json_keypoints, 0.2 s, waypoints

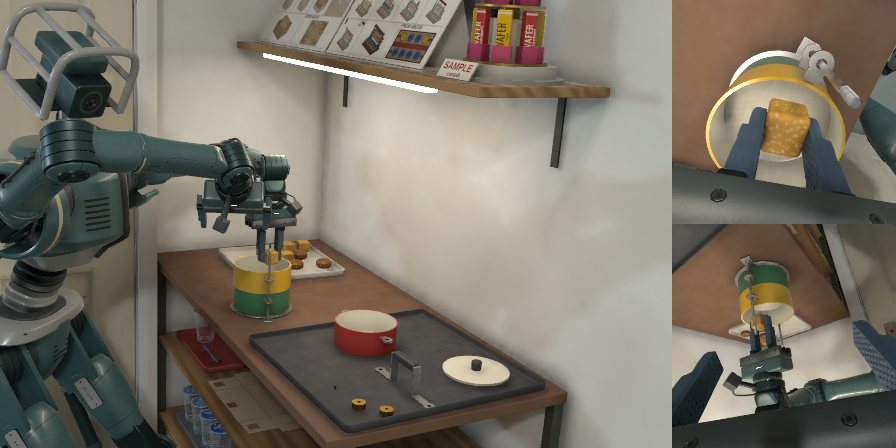R 399 -10 290, -22 68 -70, -95 -30 0, 110. L 391 259 143, 0 0 -100, -74 -67 1, 30. Base. Camera 941 -1549 725, -21 94 -26, 97 23 5
{"right": {"points": [424.7, -91.5, 373.9, 460.7, 10.1, 290.3, 336.8, -29.3, 290.1]}, "left": {"points": [391.6, 259.6, 263.1, 372.5, 242.4, 143.3, 409.6, 276.1, 143.0]}, "base": [0.0, 0.0, 0.000]}

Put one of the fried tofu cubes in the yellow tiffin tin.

{"right": {"points": [424.4, -91.1, 374.4, 460.5, 10.4, 290.6, 336.8, -29.6, 289.7]}, "left": {"points": [392.2, 257.9, 232.8, 373.4, 241.0, 112.9, 409.9, 274.1, 112.7]}, "base": [-0.1, 0.0, 0.000]}
